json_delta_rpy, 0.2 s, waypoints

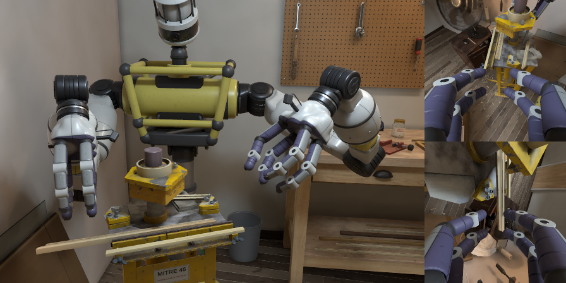R 902 -115 61, 62 26 -74, 69 27 67, 43, tips 30 -35 234, 29 34 235, -29 34 234, -29 -34 234. L 762 351 107, 43 -59 -68, -84 -54 -7, 62, tips 29 49 235, 29 -38 235, -29 -38 235, -29 38 235. Camera 1722 278 476, -96 -8 -28, -8 100 1

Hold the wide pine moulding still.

{"right": {"position": {"x": 64.8, "y": 5.3, "z": -10.0}, "rotation": {"roll": -3.7, "pitch": 8.0, "yaw": 1.4}, "thumb": {"thumb_x": 0.0, "thumb_y": -0.1, "thumb_z": 0.0}, "index": {"index_x": 0.0, "index_y": 0.1, "index_z": -0.1}, "middle": {"middle_x": 0.0, "middle_y": 0.0, "middle_z": -0.1}, "ring": {"ring_x": 0.0, "ring_y": -0.1, "ring_z": -0.1}}, "left": {"position": {"x": 49.9, "y": 4.1, "z": -50.0}, "rotation": {"roll": 1.2, "pitch": -0.9, "yaw": -2.5}, "grip": 0.13, "thumb": {"thumb_x": 0.0, "thumb_y": -21.9, "thumb_z": 0.0}, "index": {"index_x": 0.0, "index_y": 14.0, "index_z": 0.1}, "middle": {"middle_x": 0.0, "middle_y": 14.0, "middle_z": 0.1}, "ring": {"ring_x": 0.0, "ring_y": -13.0, "ring_z": 0.0}}}
